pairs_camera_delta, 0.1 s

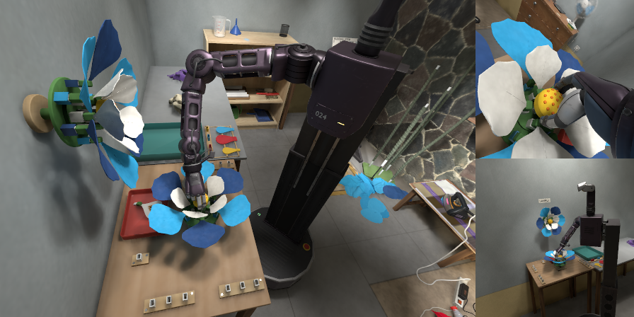R -139 149 780, -9 71 70, 29 69 -66, 48, tips 13 9 104, 19 70 105, 5 69 105, -9 37 47, -18 35 42. Base. Camera 809, 10 -71 -70

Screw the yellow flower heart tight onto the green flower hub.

position x=+0 y=+0 z=+0 rotation rx=-3.3 ry=+20.8 rz=+20.7 grip=-16 thumb thumb_x=+3 thumb_y=+36 thumb_z=-10 index index_x=-2 index_y=-21 index_z=-3 middle middle_x=+0 middle_y=-17 middle_z=-5 ring ring_x=+0 ring_y=+0 ring_z=+1 little little_x=+0 little_y=+0 little_z=+0 | base forward=+0 left=+0 turn_left=+0.0
